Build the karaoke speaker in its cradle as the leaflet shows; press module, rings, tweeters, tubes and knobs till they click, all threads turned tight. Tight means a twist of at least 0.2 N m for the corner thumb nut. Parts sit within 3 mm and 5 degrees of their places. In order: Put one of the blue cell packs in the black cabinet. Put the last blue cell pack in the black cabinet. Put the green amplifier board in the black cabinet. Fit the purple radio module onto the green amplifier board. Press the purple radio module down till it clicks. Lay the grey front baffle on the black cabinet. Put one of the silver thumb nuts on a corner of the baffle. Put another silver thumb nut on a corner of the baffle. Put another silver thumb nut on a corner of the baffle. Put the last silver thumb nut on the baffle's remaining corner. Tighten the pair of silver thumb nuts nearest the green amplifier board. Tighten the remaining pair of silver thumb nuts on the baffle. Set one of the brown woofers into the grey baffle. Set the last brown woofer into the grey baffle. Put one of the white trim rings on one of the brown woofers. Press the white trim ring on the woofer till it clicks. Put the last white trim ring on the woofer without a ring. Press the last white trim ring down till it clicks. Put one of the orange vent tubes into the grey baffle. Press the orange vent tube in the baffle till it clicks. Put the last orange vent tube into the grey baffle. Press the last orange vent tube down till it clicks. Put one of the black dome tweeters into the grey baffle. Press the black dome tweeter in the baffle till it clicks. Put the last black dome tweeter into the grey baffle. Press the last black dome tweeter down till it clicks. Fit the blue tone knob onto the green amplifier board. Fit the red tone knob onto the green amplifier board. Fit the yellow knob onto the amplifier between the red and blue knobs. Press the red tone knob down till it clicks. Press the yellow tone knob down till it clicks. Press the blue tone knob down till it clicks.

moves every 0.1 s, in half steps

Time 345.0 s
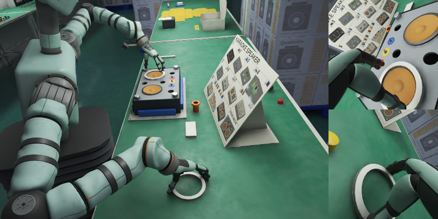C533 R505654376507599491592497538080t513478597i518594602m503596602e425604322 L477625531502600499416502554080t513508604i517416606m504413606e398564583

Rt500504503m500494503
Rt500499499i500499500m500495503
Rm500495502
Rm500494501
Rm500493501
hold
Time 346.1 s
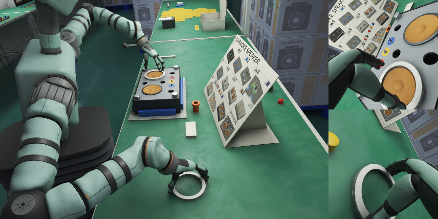C533 R505654376507599491592497538080t513481599i518593602m503593604e425604322 L477625531502600499416502554080t513508604i517416606m504413606e398564583

R501454517500494500500t499503501
R499452551500482500500
R500460588500468500500
R504466607500462500500
R503470615500460500500e597478528
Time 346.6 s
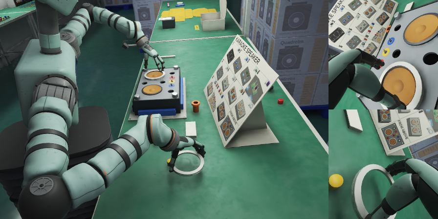C533 R506644394509599492582497557080t513481599i518592602m503592604e440594324 L477625531502600500416502554080t513508604i517416606m504413606e398564583

R501470616503458500500e595508539
R501470616503458500500e595534550
R498468619503462500500e597550560
R496464619503464500500e596550573
R491462618501470501500e593540584
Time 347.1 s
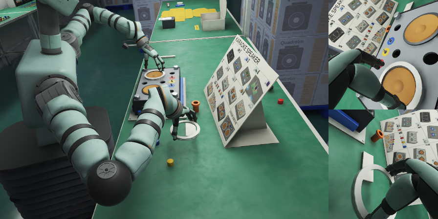C533 R507636425511599497557497582080t513481599i518592602m503592604e466602338 L477625531501600500416501554080t513508604i517416606m504413606e398564583

R487458616500476500500e590528595
R480454615501482499500e584514600
R474450610503490500500e577500605
R468448607t499502501i499494502m501495501e569488608
R463450605501500499500e559478613
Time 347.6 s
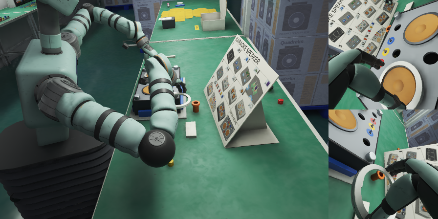C533 R501624457511599498545497589080t513481599i518592602m503592604e488603367 L477625531501600500416501554080t513508604i517416606m504413606e397564583

R457464605501492499500e545484613
R453484604503480500500e529502609
R451512597503464500500e510530592
R455536584503452500500e494552574
R465542561503454500500e486556550
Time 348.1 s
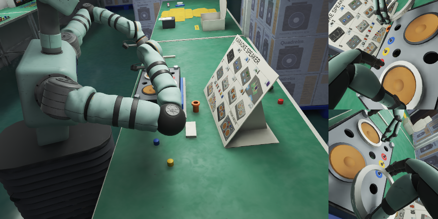C533 R489624485511599500522497597080t513480598i518591602m504592605e495606394 L477625531502600499416502554080t513508604i517416606m504413606e397564583

R476538538503464500500
R488522516503480500500
R496506502
hold
hold
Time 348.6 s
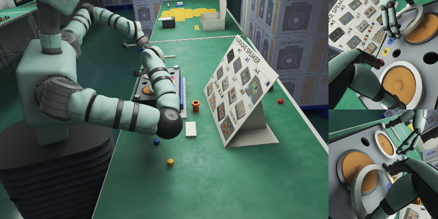C533 R486629490511599503505496600080t513480598i518591602m504592605e493612398 L477625531502600499416502554080t513508604i517416606m504413606e397564583

hold
hold
R500498494
hold
hold
R500496497
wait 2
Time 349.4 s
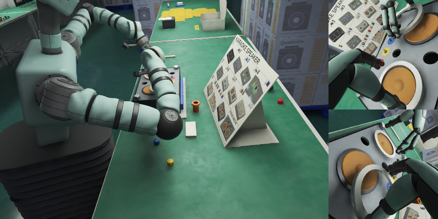C533 R486629490511599504505496600080t513480598i518591602m504592605e493612397 L477625531502600499416502554080t513508604i517416606m504413606e397564583

B500502498
B499507491
B497515482
B496524473
B496531464
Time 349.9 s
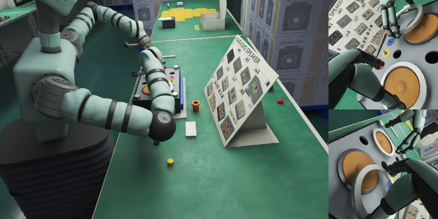C533 R485629489511599503512495599080t513480598i518591602m504592605e487612397 L479624531501600500420501560080t513508604i517416606m504413606e401564588

B495538456
B494545448
B494551441
B494556435
B493560430
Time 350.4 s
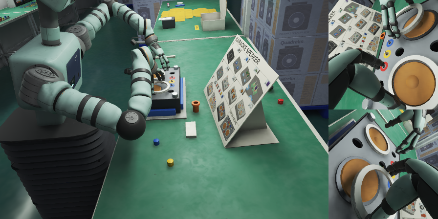C533 R482629492512599500534496594080t513480598i518591602m504592605e465612401 L485624534501600499435502576080t513508604i517416606m504413606e421564605

B493563426
B493566423
L500498500 B493568422
B493569421
B493568421
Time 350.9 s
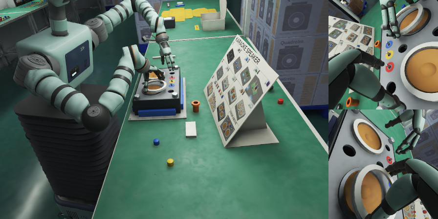C533 R479629496511599497560496580080t513480598i518591602m504592605e436612413 L494625535501600499460502592080t513508604i517416606m504413606e454564621

B493566423
B494564426
B494561429
B494556434
B494551440
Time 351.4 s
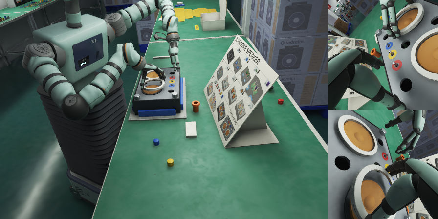C533 R477629499510599494580496561080t513480598i518591602m504592605e412612432 L503625533500600498487502599080t513508604i517416606m504413606e488564627

Rt500504501m500495501 B494546447
B494540455
B495532463
B497524471
B498517480
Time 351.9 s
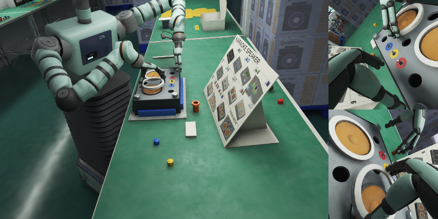C533 R477629502509599492588496548080t514481599i518592602m503592605e402612446 L507625531500600498502502600080t513508604i517416606m504413606e509564626

R496498496 B499509490
hold
hold
hold
hold
